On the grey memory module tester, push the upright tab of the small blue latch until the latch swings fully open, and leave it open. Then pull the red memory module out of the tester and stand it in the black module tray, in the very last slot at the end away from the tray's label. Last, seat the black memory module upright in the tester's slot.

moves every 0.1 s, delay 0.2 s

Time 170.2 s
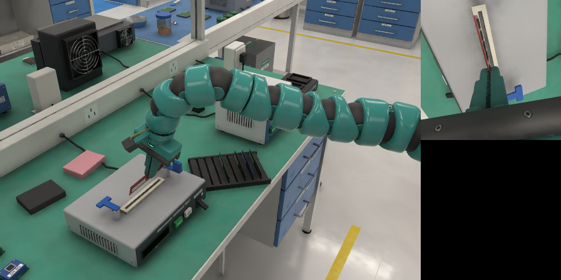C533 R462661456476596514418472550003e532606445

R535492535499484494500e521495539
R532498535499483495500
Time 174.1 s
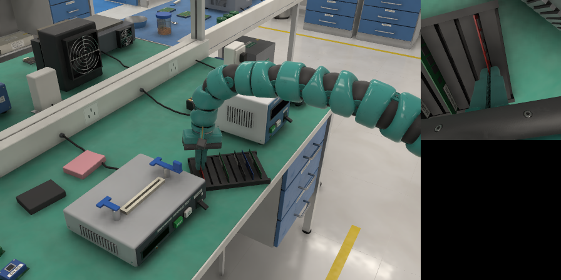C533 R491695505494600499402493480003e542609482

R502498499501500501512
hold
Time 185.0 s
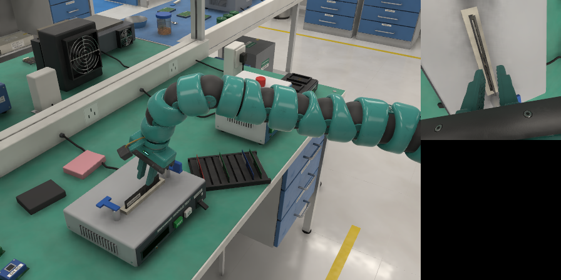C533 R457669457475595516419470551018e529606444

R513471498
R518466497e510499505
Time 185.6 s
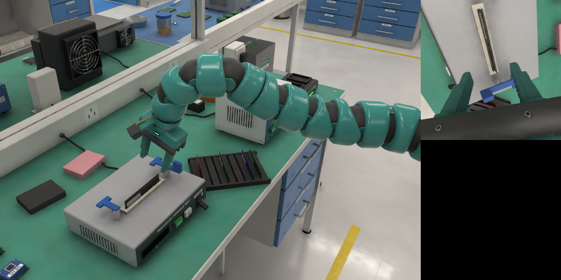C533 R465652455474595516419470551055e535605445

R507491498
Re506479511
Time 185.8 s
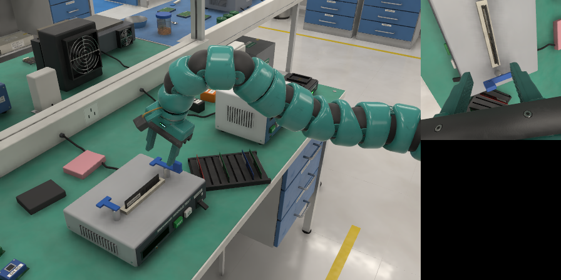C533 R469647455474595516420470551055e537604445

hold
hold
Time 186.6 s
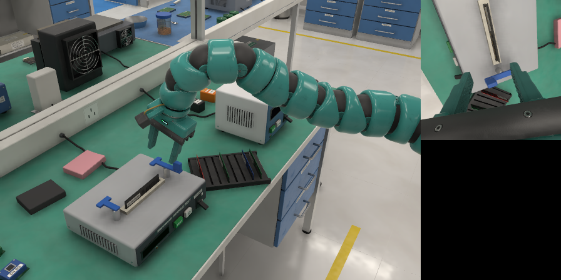C533 R470646455475595516419470551055e539598447

hold
hold
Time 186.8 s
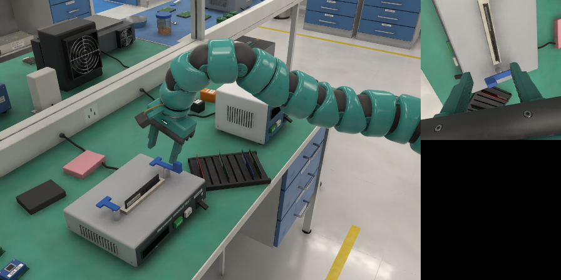C533 R470646455475595516419470551055e539598447

hold
hold
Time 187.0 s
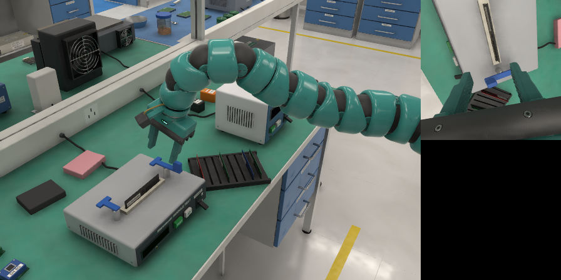C533 R470646455475595516419470551055e539598447

hold
hold
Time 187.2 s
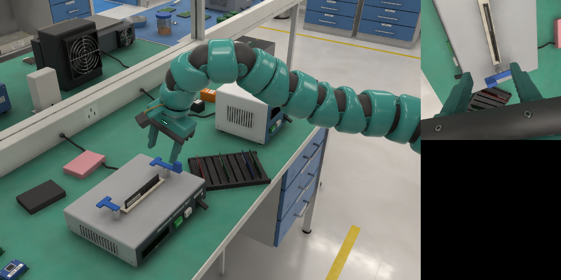C533 R470646455475595516419470551055e539598447

done
